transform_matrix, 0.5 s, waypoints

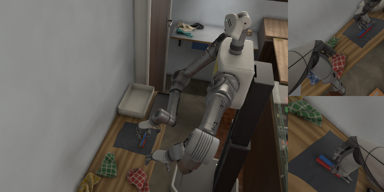R 486 167 44, 0 1 -100, 99 11 0, 18, tips 16 33 134, 25 67 135, 7 68 135, -11 68 132. L 321 417 159, 0 0 -100, -99 17 0, 104, tips 9 10 133, 25 -112 135, 6 -113 135, -11 -113 131. Base. Camera 178 1222 1371, 21 -72 -66, -96 -29 1
right matrix: -0.107 0.994 -0.002 0.486 0.994 0.107 0.008 0.167 0.008 -0.001 -1.000 0.044; gripper: 0.018; thumb: 0.016 0.033 0.134; index: 0.025 0.067 0.135; middle: 0.007 0.068 0.135; ring: -0.011 0.068 0.132
left matrix: -0.169 -0.986 0.004 0.321 -0.986 0.169 0.000 0.417 0.000 -0.004 -1.000 0.159; gripper: 0.104; thumb: 0.009 0.010 0.133; index: 0.025 -0.112 0.135; middle: 0.006 -0.113 0.135; ring: -0.011 -0.113 0.131
base: 0.000 0.000 0.000

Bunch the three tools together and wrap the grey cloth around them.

right matrix: -0.107 0.994 -0.003 0.484 0.994 0.107 0.006 0.162 0.007 -0.002 -1.000 0.049; gripper: 0.022; thumb: 0.016 0.031 0.134; index: 0.025 0.070 0.135; middle: 0.007 0.071 0.135; ring: -0.011 0.071 0.132
left matrix: -0.166 -0.986 0.003 0.323 -0.986 0.166 -0.001 0.415 0.000 -0.003 -1.000 0.157; thumb: 0.009 0.008 0.134; index: 0.025 -0.110 0.136; middle: 0.006 -0.111 0.135; ring: -0.011 -0.111 0.131
